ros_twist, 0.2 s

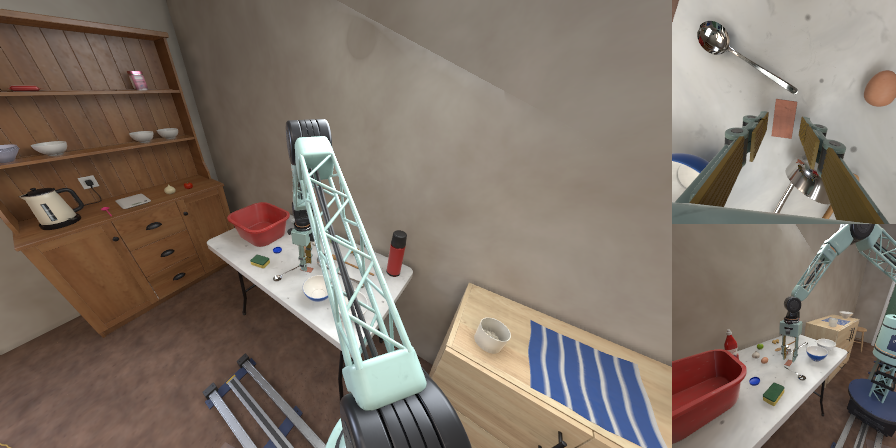R 749 -511 788, 0 0 -100, 34 -94 0, 53. Base. Camera 35 139 1633, 52 -67 -53, -79 -61 0

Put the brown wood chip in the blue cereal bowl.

twist: {linear: {x: 0.000, y: -0.001, z: -0.024}, angular: {x: 0.00, y: 0.00, z: 0.00}}
gripper: {position: 0.053}
cmd_vel: {linear: {x: 0.000, y: 0.000}, angular: {z: 0.00}}
